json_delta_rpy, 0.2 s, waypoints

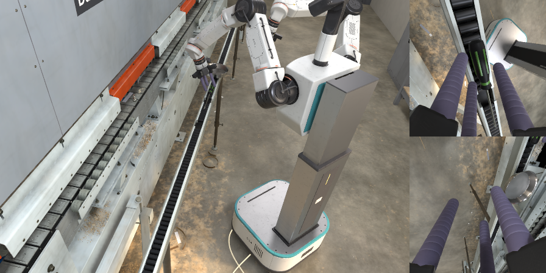R 506 -85 1125, 20 19 -96, -20 97 15, 60. L 563 211 950, -20 -30 -93, -66 -66 36, 48. Camera -663 1108 1837, 62 -45 -64, -56 -83 4

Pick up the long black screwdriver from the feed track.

{"right": {"position": {"x": 8.3, "y": 42.6, "z": -14.0}, "rotation": {"roll": -0.7, "pitch": 0.4, "yaw": -0.5}}, "left": {"position": {"x": -2.9, "y": 17.6, "z": 25.2}, "rotation": {"roll": 0.0, "pitch": -0.2, "yaw": 0.1}}}
